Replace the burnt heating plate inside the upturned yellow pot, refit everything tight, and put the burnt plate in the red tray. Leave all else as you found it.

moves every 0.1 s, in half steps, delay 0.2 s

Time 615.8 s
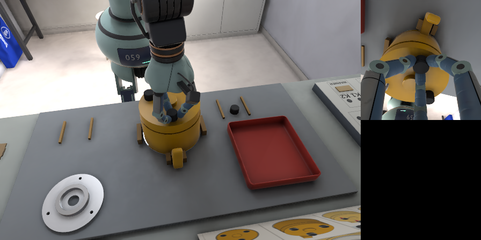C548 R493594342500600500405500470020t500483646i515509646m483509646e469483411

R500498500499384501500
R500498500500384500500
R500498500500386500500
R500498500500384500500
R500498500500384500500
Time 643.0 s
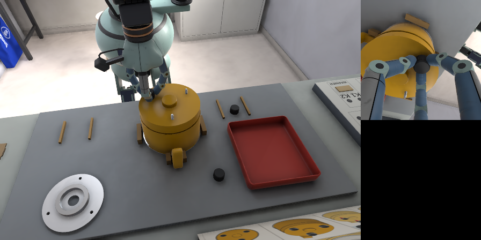C548 R478594360500600500496500600020t500483646i517509646m485509646e461472422

Rt500502499i497499499m503499499
R499498501500502500500t500499500i501500500m499500500
R499500501500506500500t500497500i502502500m497502500
R500500500500516500500t500497500i503502500
R500500500500548500500
R500498500500584500500i501500500m499501500
R500498500500604500500t500498500i500501500m499501500
R500500500500614500500m498500500
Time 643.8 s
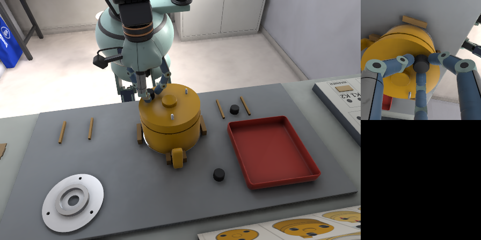C548 R478594360500600500523500597028t500479646i520511646m482511646e461472422

R500500500500616500500
R500500500500616500500t500499500m499500500
R501500499500616500500
R501500499500618497500
R500500500500616497500
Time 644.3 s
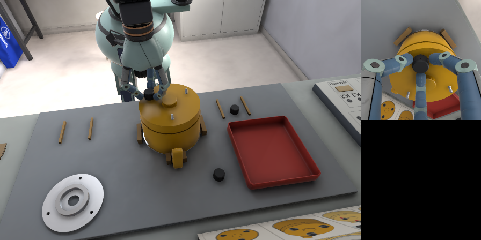C548 R478594360499600500599501514030t500477646i520512646m480511646e461472422

R497500500500616500500
R500500500500614500500
R501500499501616499500
R500500500501616499500
R499500501500616500500
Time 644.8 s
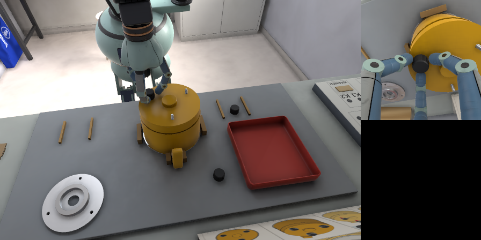C548 R478594360500600500557500418030t500477646i520512646m480511646e461472422

R500500500500616500500
R500500500499614499500
R500500500499616499500
R500500500501616499500
R500500500501614499500
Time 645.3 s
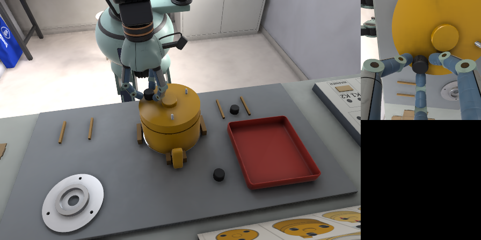C548 R478594360500600500451500413030t500477646i520512646m480511646e461472423

R500500500500616500500
R500500500500616500500
R500500500500614500500
R500500500500610500500
R500500500500598500500
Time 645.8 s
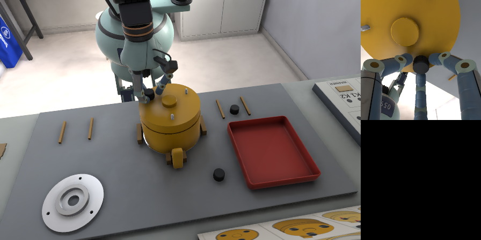C548 R478594360500600500400500504030t500477646i520512646m480511646e461472422

R500500500500558500500
hold
hold
hold
Rt500504500i496498500m504498500
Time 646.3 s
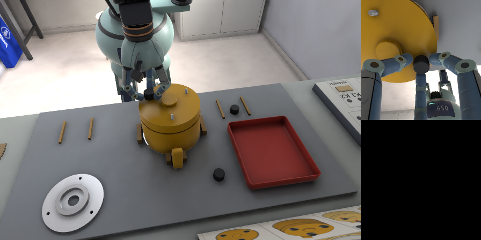C548 R478594360500600500412500548030t500477646i520512646m480511646e461472422

R500500500500498500500
Rt500504500i496498500
R500500500500496500500t500504500i501500500m499500500
R500500500500488500500t500504500i501500500m499500500
R500500500500476500500t500500499i498499499m502499499
R500500500500446500500t500504498i492496497m507496497
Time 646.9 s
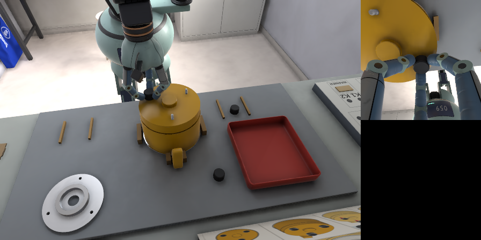C548 R478594360500600500411500545024t500482647i518510647m482510647e461472422

R500500500500416500500t500508496i488493494m512493494
R500500500500398500500t500510495i487492493m514493493
R500500500500388500500i488492494
R500500500499384501500t500509496m514494494
R500498500499384501500
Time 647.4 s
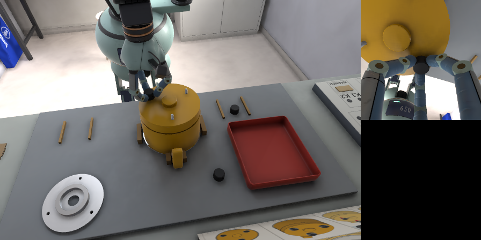C548 R478594360500600500403500477020t500483645i515509646m483508646e461472422

R499498499500384500500i489493494
R499498499500386500500
R499498499500384500500
R499500499500384500500
R500500497499386501500
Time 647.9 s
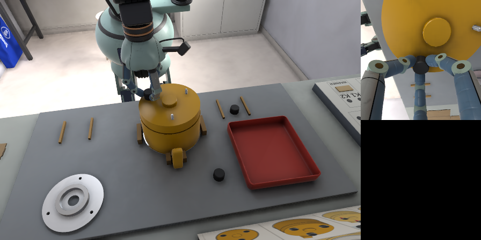C548 R478594361500600500487500401020t500483646i515508646m483508646e461472422

R500498497499384501500
R500498497500384500500
R500500497500384500500
R501500499499384501500
R501498499499384501500
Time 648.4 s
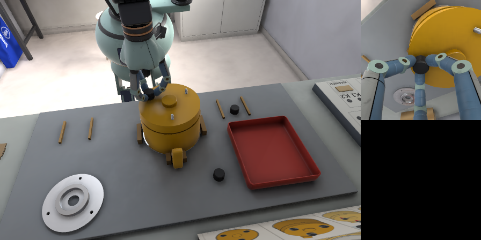C548 R478594361500600500576500435019t500483646i515508646m483508646e461472422

R503498497499386501500
R503500497500384500500
R501500499500384500500
R501498499499386501500
R501498499499384501500
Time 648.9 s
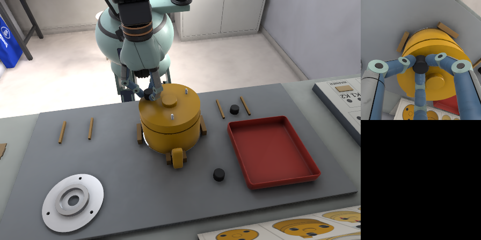C548 R478594360500600500588500547019t500482646i516508646m484508646e461472422

R503500500500384500500
R503500500500392500500
R503498500500406500500
R503500500500444500500
R501500499500480500500
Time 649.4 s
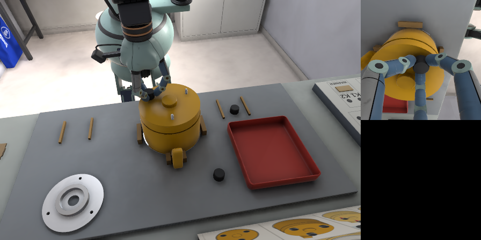C548 R478594360500600500513500599019t500483646i516508646m484508646e461472422

hold
hold
Rt500507497i491494495m509495495
R501500501500504500500t500502499i497498499m503498499
R501500501500508500500t500499500i501501500m499500500
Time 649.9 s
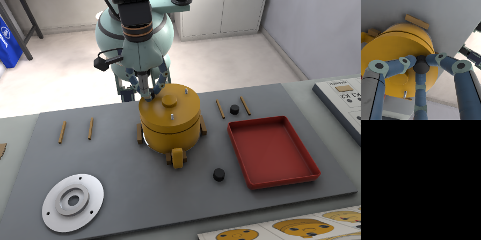C548 R478594360500600500496500600020t500483646i516508646m484509646e461472422

R501500501500516500500t500497500i502502500m497502500
R500500500500548500500t500497500i502502500
R500500500500582500500
R500500500500604500500
R500498500500612500500t500499500m499501500
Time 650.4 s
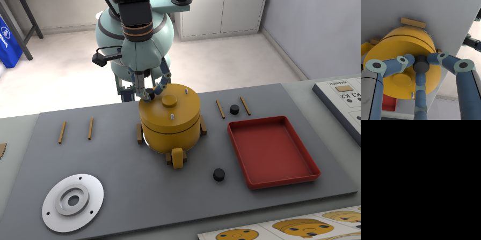C548 R478594360500600500532500595027t500479646i519510646m481510646e461472422

R500498500500616500500t500498500i501501500
R500500500499616499500
R500500500500616497500i501501500
R500500500501616499500
R499500499500616500500
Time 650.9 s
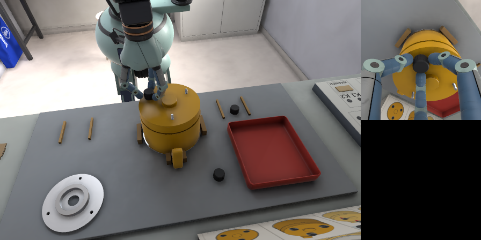C548 R478594360500600500600500503030t500477646i520511646m480511646e461472423

R500500500500616500500
R500500500501616499500
R500500500501616499500
R500500500500616500500
R500500500500616500500
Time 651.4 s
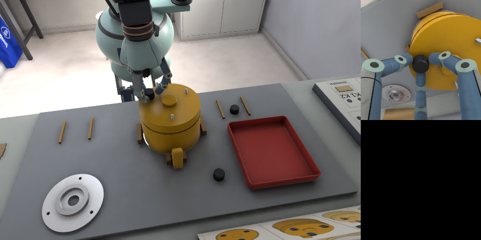C548 R478594360500600500557500418030t500477646i520511646m480511646e461472422

R500500500499616499500
R500500500499616499500
R500500500501616499500
R500500500501616499500
R500500500500616500500
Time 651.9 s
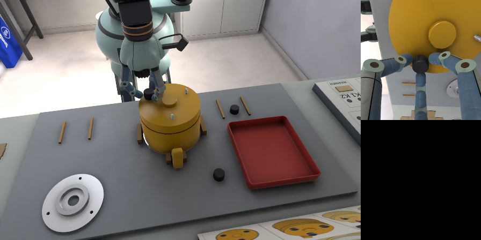C548 R478594360500600500452500412030t500477646i520511646m480511646e461472422

R500500500500616500500
R500500500500616500500
R500500500500616500500
R500500500499608499500
R500500500499594499500
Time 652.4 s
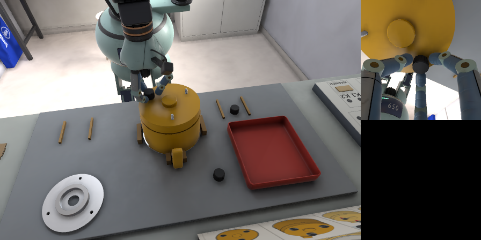C548 R478594360500600500400500504030t500477646i520511646m480511646e461472422

R500500500500558500500
R500500500
hold
R500500500500500500500
hold
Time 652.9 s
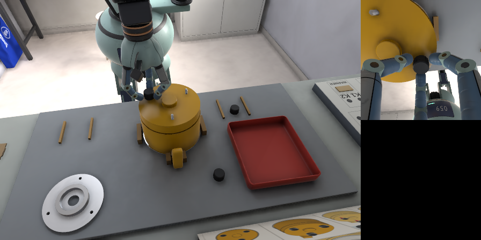C548 R478594360500600500412500548030t500477646i520511646m480511646e461472423

Rt500504500i496498500m504498500
R500500500500498500500
Rt500504500i496498500
R500500500500498500500t500504500i496498500m499500500
R500500500500496500500t500499500i499500500m501500500
R500500500500488500500t500503498i495497497m506497497
R500502500500476500500t500506497i491495495m511494495
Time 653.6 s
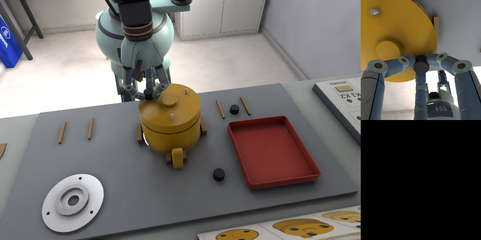C548 R478594360500600500410500545024t500481646i517510647m482510647e461472423

R500500500500446500500t500504498i494497497m507496497
R500500500500416500500t500504498i494496497m508497497
R500500500499398501500t500505498i493495496m509497496
R500498500499388501500t500506498i491494496m511496496
R500498500500384500500t500507497i490494495m512495495
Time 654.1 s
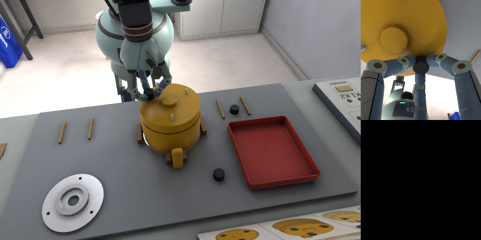C548 R478594360500600500403500476021t500482645i516509646m483509646e461472423

R499500499500386500500t500508496i488493494m513495494
R499500499500386500500t500509496m514494493
R500498500499386501500m514495494
R500498500499386501500
R500498500500386500500
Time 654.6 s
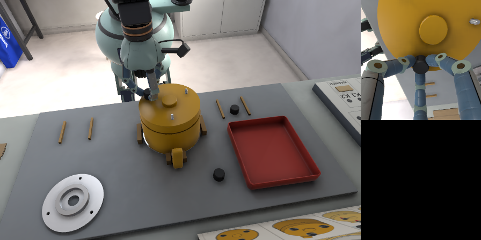C548 R478594360500600500477500403020t500482645i516508646m484508646e461472423

R500498497501386501500
R500500497499386501500
R500500500500384500500
R500498500500384500500
R501498499499386501500
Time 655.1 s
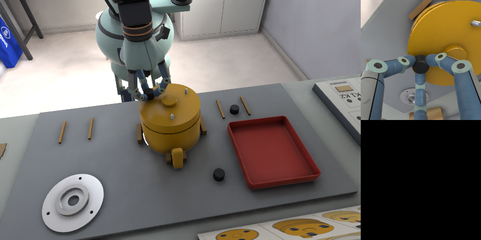C548 R478594360500600500576500435020t500482645i516508646m484508646e461472422

R501498499499386501500
R500498500500384500500
R500500500500384500500
R500500500499386501500
R500498500500384503500
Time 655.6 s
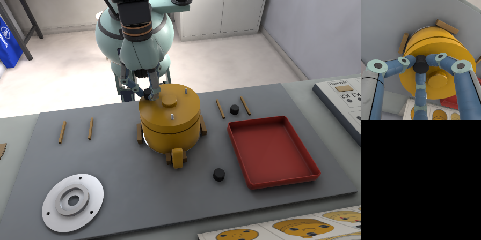C548 R478594360500600500593500538020t500482645i516508646m484508646e461472423

R500498500501386501500
R501500501500388500500
R500500500500392500500
R500498500499406501500
R500494500499444501500
